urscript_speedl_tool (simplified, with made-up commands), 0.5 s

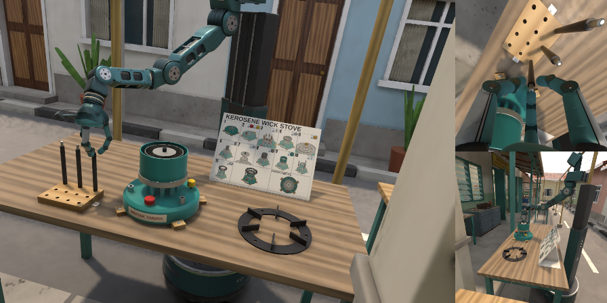R -398 418 946, 0 100 1, 7 -1 100, 22, tips 0 -19 152, 17 10 152, -17 10 152. Base. Camera 595, 4 36 93, 99 -12 0

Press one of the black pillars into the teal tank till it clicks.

speedl(in_tool([0.000, 0.000, 0.017, 0.00, 0.00, 0.00]), a=5)
rq_move(243)
set_thumb([0.000, 0.012, 0.000])
set_index([-0.008, -0.007, 0.000])
set_middle([0.008, -0.005, 0.000])
set_base([0.000, 0.000, 0.000])
